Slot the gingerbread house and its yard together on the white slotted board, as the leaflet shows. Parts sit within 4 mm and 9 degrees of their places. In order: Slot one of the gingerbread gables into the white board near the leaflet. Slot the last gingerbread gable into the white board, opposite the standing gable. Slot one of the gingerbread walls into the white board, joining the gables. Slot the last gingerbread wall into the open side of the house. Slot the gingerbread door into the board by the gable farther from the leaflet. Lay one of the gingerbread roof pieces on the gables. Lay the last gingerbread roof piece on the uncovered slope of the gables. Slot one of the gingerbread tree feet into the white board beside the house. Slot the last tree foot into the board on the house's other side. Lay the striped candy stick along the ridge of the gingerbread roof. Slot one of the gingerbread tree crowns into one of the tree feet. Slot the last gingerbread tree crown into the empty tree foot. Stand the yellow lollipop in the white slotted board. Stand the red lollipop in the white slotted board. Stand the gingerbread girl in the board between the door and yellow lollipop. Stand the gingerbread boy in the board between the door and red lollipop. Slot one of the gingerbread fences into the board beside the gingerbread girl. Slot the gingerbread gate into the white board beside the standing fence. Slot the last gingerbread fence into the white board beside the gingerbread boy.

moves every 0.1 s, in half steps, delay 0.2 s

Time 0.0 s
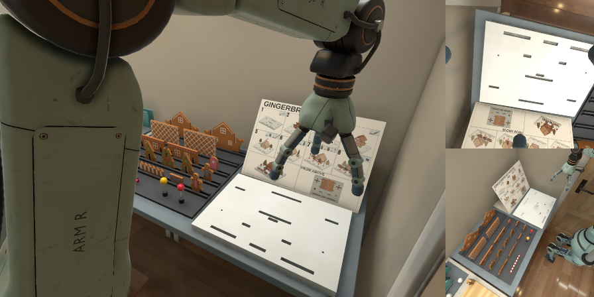C530 R546570352500600501434499575142t500418647i571541647m429541647e477497299

hold
R500502500
Re501492502
Re503484501
Re503476501
R500502500e503470503
Re506466504
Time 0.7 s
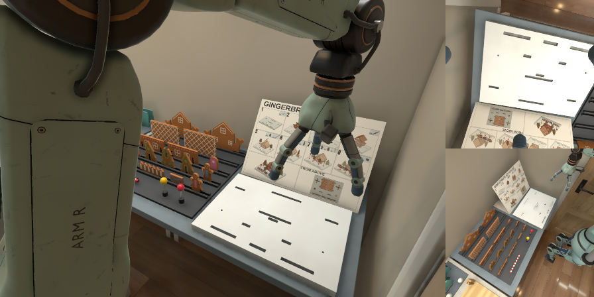C530 R546570352500600501434499575142t500418647i571541647m429541647e478494299

R500502500e506462504
Re508460505
Re508458505
R500500500e509460507
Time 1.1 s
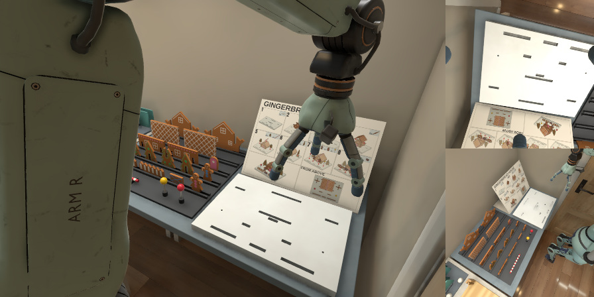C530 R546571351500600501434499575142t500418647i571541647m429541647e479486300

Re508464505
Re507470506
R500498500e506478504
Re503488503
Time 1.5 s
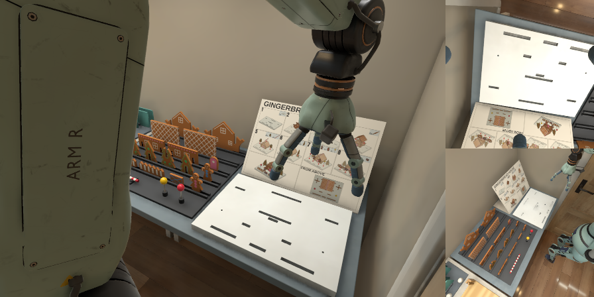C530 R546571352500600501434499575142t500418647i571541647m429541647e481479301

hold
hold
hold
R500498500
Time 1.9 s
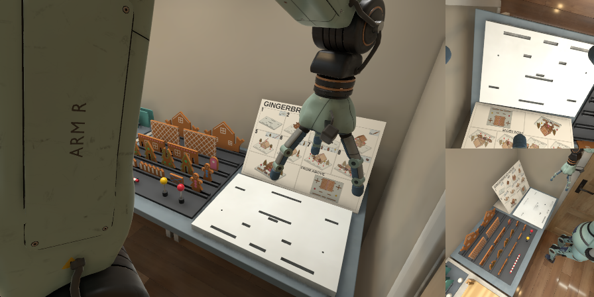C530 R546571352500600500434500575142t500418647i571541647m429541647e482477302

hold
hold
B501502501
B501505503
B502509506
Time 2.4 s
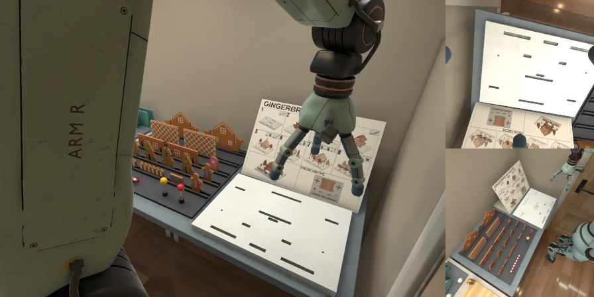C530 R546570351500600501434500575142t500418647i571541647m429541647e481477302

B503512508
B503516510
B504519512
B505521513
